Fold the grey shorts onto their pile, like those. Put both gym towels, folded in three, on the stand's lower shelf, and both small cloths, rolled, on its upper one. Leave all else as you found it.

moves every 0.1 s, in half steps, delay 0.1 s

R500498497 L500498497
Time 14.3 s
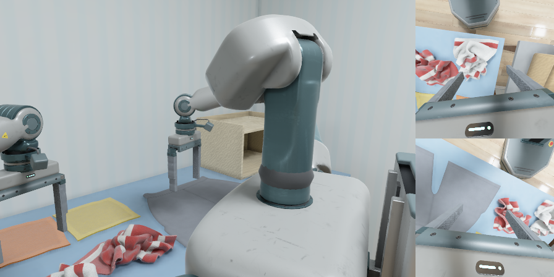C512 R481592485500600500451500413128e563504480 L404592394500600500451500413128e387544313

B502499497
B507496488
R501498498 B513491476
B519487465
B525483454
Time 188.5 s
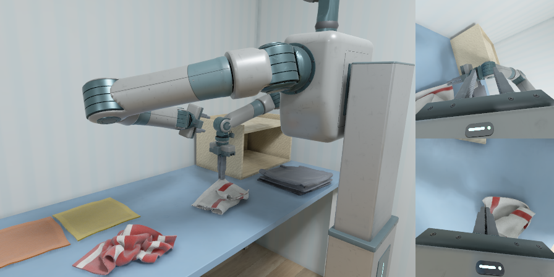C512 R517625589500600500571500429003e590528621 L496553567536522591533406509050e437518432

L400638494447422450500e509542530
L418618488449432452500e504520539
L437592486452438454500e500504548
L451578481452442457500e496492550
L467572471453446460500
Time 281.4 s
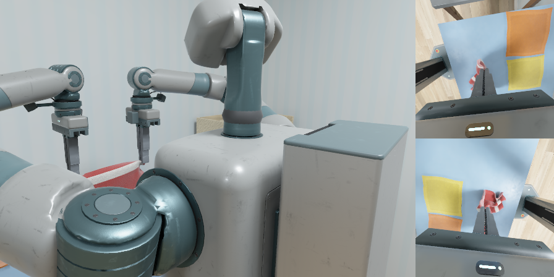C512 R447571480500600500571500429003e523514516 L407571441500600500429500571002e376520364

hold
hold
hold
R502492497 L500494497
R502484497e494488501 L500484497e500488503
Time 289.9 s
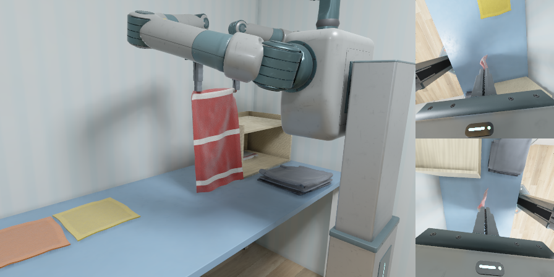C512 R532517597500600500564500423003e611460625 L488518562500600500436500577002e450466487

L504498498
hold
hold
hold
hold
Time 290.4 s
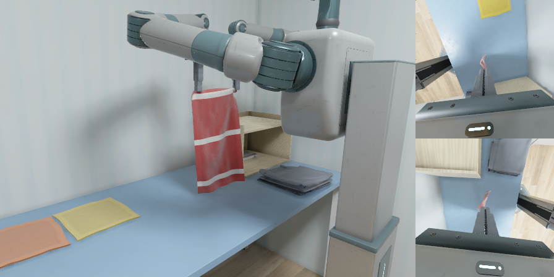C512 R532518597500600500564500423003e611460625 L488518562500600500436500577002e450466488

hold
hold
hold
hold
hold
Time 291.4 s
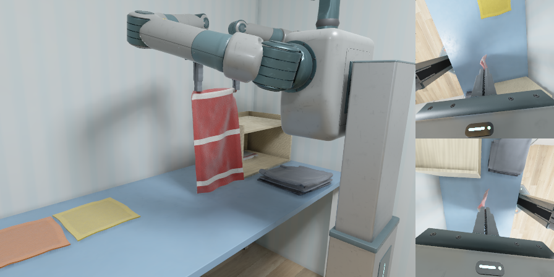C512 R532517597500600500564500423003e611460625 L488518562500600500436500577002e450466487

hold
hold
hold
hold
hold
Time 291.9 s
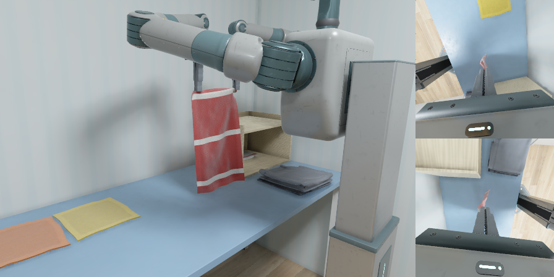C512 R532517597500600500564500423003e611460625 L488518562500600500436500577002e450466487

hold
hold
hold
hold
hold
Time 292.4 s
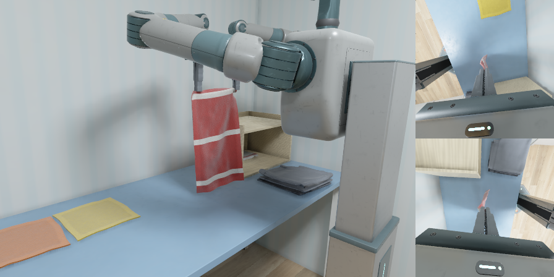C512 R532517597500600500564500423003e611460625 L488518562500600500436500577002e450466487

hold
hold
hold
hold
hold
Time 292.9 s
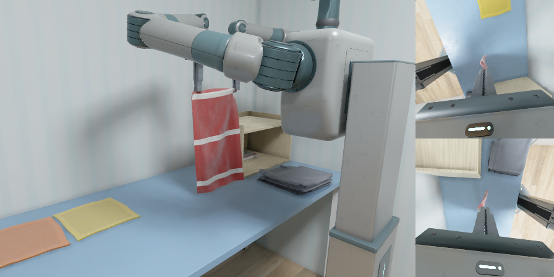C512 R532517597500600500564500423003e611460625 L488518562500600500436500577002e450466487

hold
hold
R474498510505498504500 L478498505505498504500
R444498522509494507500 L453496514509496507500
R422496530513492510500 L433496520511494512500
R413496533513492513500 L426496523513492513500
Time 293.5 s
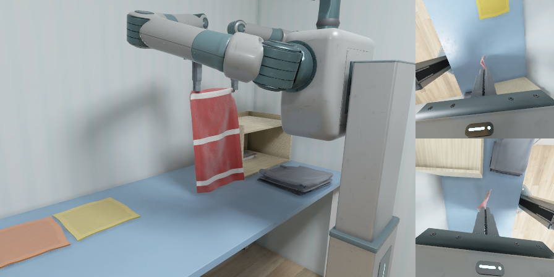C512 R529517599498600502565502424003e609460625 L486518563498600502435498576002e449467487

R413496535514492514500e450500488 L424496524514492514500
R414496537514492514500 L427494524517492514500
R418498539516492515500 L428496527517492514500
R419500540514494514500 L429498531514492514500
R423506546513494513500 L429506541513494513500e499508504
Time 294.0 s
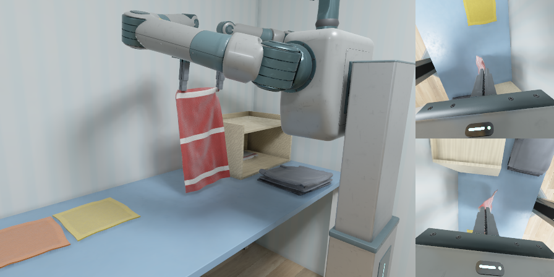C512 R510517607490599511568515428003e599460622 L470517568489599511432485572002e447467483

R430512552511498512500 L434514547510498510500e503510512
R444524548510498510500 L445524546508500509500
R461534536509500507500 L463534534508500509500
R495538503505500504500 L495538503506500505500
R527540473500500500500e511518509 L527540473502500501500
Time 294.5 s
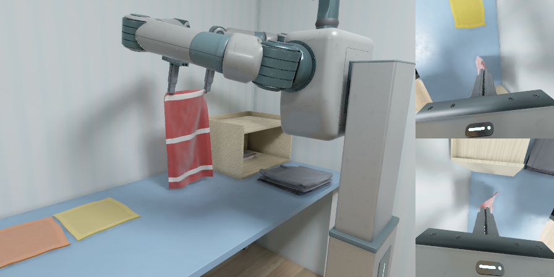C512 R496521616482597518568525431003e592464621 L457521577483597517432476569002e447470484

R550538450e524514512 L548538449498500499500
R559536439497500498500e528512512 L559536439495500496500
R561536439495500496500e524514512 L561536439497500495500
R561536439494500495500 L561536439495500493500
R561536439492500494500 L560536438495500493500
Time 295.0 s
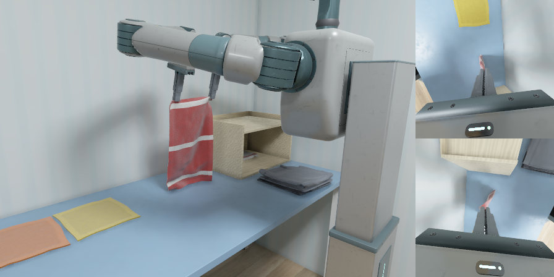C512 R504529608483597517568524431003e597466623 L465529569483597517432476569002e444474479

R561532436493500492500 L563532437492500494500
R564530436493500492500 L564530436492500494500
R564530436495500493500 L562528435492500494500e493510487
R563532437494500495500 L561532436492500494500
R560536438492500494500e509514505 L560536438493500492500
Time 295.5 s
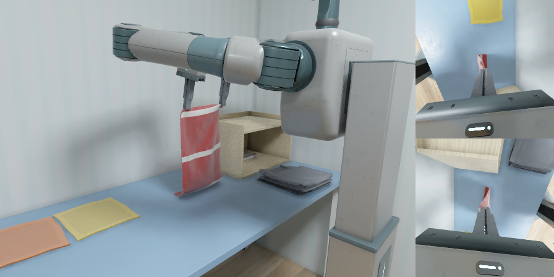C512 R517537596487598513569518430003e601469626 L478537557487598513431482570002e442477476

R557542441492500494500e509514505 L557544441495500493500
R554550446495500493500e503522505 L554550446495500493500
R550558450495500493500e502528507 L550558450494500495500
R546562452495500493500 L547562453494500495500
R545566454494500495500 L545566454494500495500
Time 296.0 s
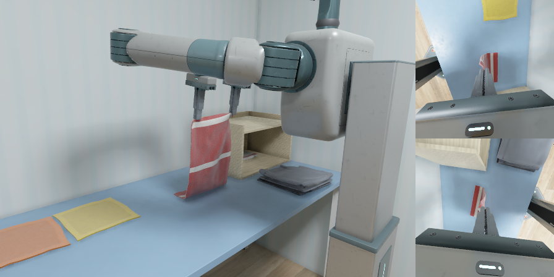C512 R528546584491599509570513430003e603472627 L489546545491599509430487570002e441481474

R545566454494500495500 L545566454
R543566455494500495500 L543568455497500495500
R543568455 L543568455497500495500
R545568457495500496500 L543568455495500493500
R543568455495500496500 L543568455494500495500
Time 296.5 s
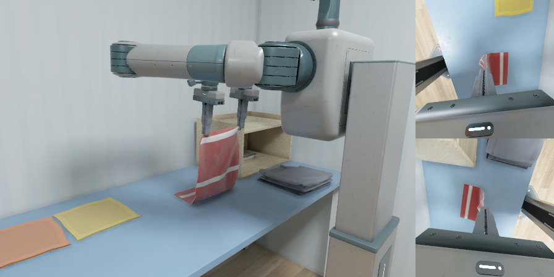C512 R537560575494600506570508429003e603481628 L498560536494600506430491570002e440491474

R543568455494500495500 L543568455494500495500
R543568455 L544568458494500495500
R542566457497500495500 L543568455
R543566455497500495500 L542568457497500495500e506550502
R543568455497500495500 L543568455497500495500
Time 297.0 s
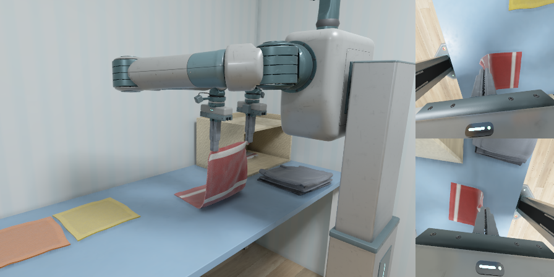C512 R545573568497600503570504429003e601491628 L506573528497600503429496571002e441502475

R541564458495500496500 L541562458495500493500
R531546471 L531544468
hold
R508506493498500499500 L508508493
hold
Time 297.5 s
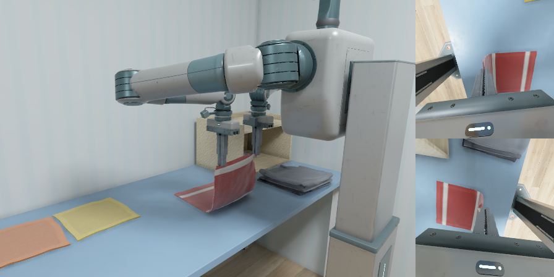C512 R553586560500600501570501429003e599501628 L513586521500600500429500571002e442510476

hold
hold
hold
hold
hold
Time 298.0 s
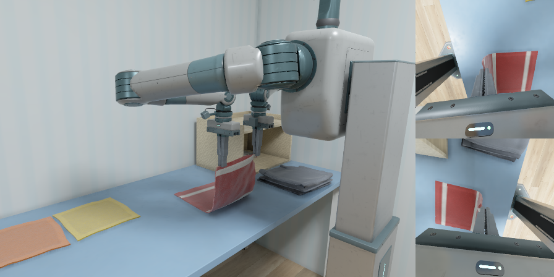C512 R553586560500600500570500429003e599502628 L514587520501600500429500571002e442511476

L503496500
hold
hold
hold
hold
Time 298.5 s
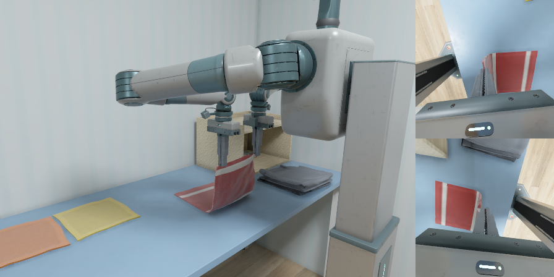C512 R553586560500600500570500429003e599501628 L514586521500600500429500571002e442511476

hold
hold
hold
hold
hold
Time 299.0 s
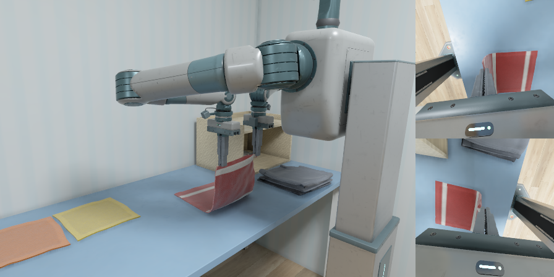C512 R553586560500600500570500429003e599501628 L514586521500600500429500571002e442511476

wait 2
R507520488498502499500e496510499 L506516492498504499500
R513540480497506498500e494532495 L510532487497506498500
R518556474497508498500e494544495 L514544483497508498500
R518560474495508496500e496554492 L512548482497508498500
R519562477495510496500 L512550482495510496500
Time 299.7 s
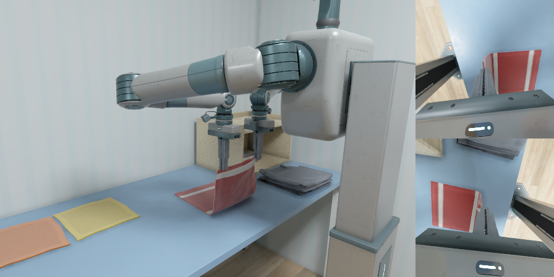C512 R554592558501600499569498427003e598505627 L515590519501600499431502573002e443514476

R517564478495510496500 L510554487495510496500
R514564483492508494500 L506558492492508494500
R507564491491504493500 L501560498490504490500
R501562498487502490500 L493562505489502488500
R498558503487500490500 L488562511489500488500
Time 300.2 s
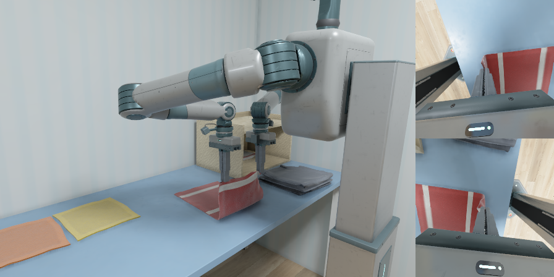C512 R557605554505600494564492424003e599516626 L516602517505600494436508576002e444522475

R494556508487500490500 L486562514487500490500
R491552511487500490500 L485560519487500490500
R489550514486500489500 L483556522486500489500
R485546516484500488500 L479552527486500486500
R481542521483500486500 L476546530486500486500
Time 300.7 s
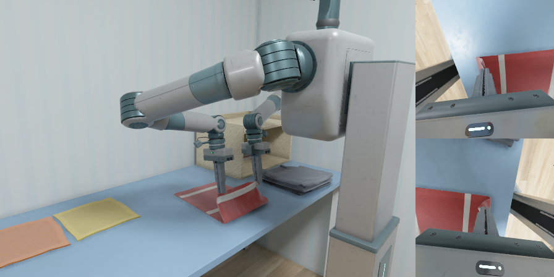C512 R556617556513598485563480425003e601522625 L513615521513598485437520575002e446528474

R480538522483500486500 L474544533484500485500
R478536524483500486500e483512492 L473542534483500486500
R477534525483500486500 L470540535483500486500
R476532527483502486500 L470538535483500486500
R476530527483502486500 L470538535483500486500
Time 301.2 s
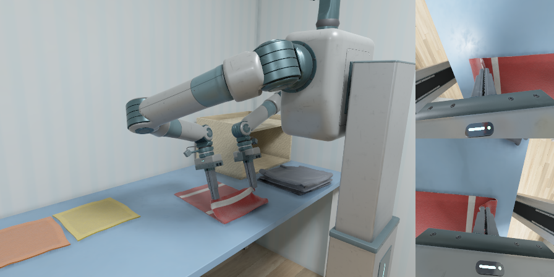C512 R552626561523594473560465428003e599526623 L508625528523593473440536572002e449533479

R476530530483500486500 L467534538483500486500
R474528533483500486500 L466530539481500485500
R473524534481500485500 L468528541481500485500e548524561
R472522532482500483500 L468526536481500485500e553522565
R480514522486500489500 L479516527487500490500
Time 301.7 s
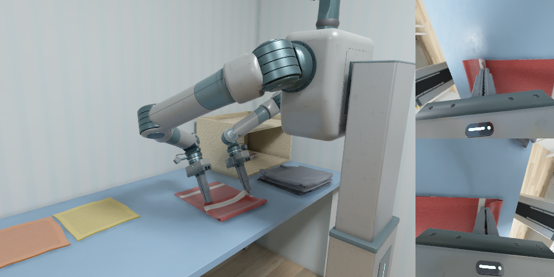C512 R546632567532586461555449434003e594531620 L501632536533586461445552566002e457538488

hold
R498500503498500499500 L496500502
R501498498
hold
hold
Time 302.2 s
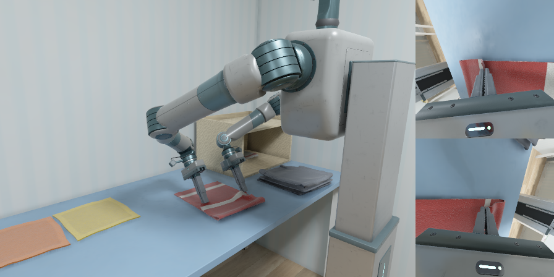C512 R543634570537582456553443437003e590534617 L498634539537582456447557563002e461540494

hold
R499500502502500501508 L500500500502500501510
R496498502503500502517 L499500502503500502518
R493498505505500504500 L496498505505500504500
R491498508508500506500 L494498508508500506500
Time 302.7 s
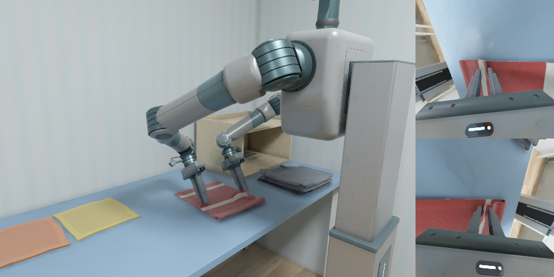C512 R543634571536583457553444437020e590534617 L498635540536582457447557563020e461540494

R488498516513500510500 L490496513513500510500
R483498522519500515503 L486496517519500515500
R479496527523500519500 L481494521523500519500
R475494528524500522503 L480492522525500520505
R471488533524500522500e504468514 L477486525525500520500
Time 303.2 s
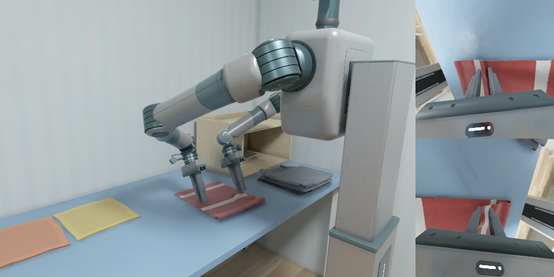C512 R540634574530589465557454432023e591531619 L495634543529589465443546568020e458537491

R468484536523500519505 L476482530523500519505
R466478539520500516500 L472476532520500516500
R465472541517500514504 L473472534517500514505
R463468543516500512500 L471468533516500512500
R463466543516500512505 L468466536514500511504e492470507
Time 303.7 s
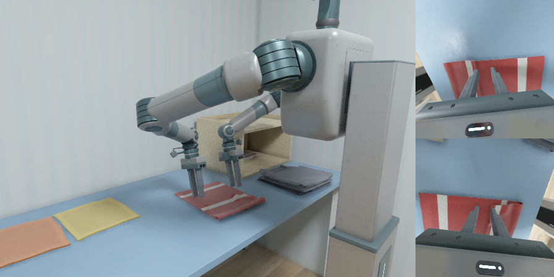C512 R533631582517596480562473426035e592525621 L490631549517596479438527574036e454532488

R463470543514500511500 L468470536514500511500
R462472544513500513500 L467474538514500511500
R461480546510500510500 L468480541511500509500
R461486546508500506500 L465486541508500506500
R461492546506500505500e477492494 L463492543506500505500
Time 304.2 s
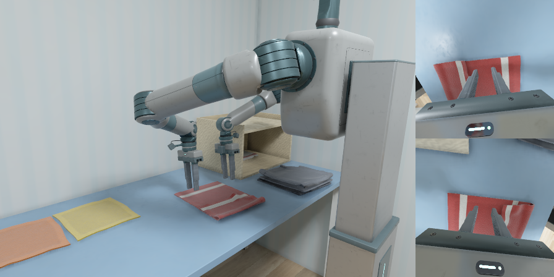C512 R525625592509599489564485424040e592520623 L483625557510599489436515576040e452527489

R461496546506500505500 L462496544506500505500
R460498547 L462498544
R463500547505500504500 L462498544503500505500
R463500547505500504500 L463500543503500505500
R465500544506500505500 L466500542506500505500e519498531
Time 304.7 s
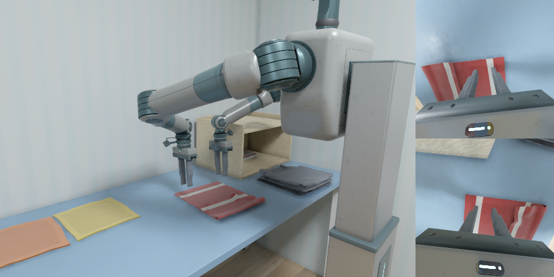C512 R517625602506599492564490424040e588519621 L475625567507599492436510576040e455526494

R472498532 L476500530
hold
hold
hold
R501498498
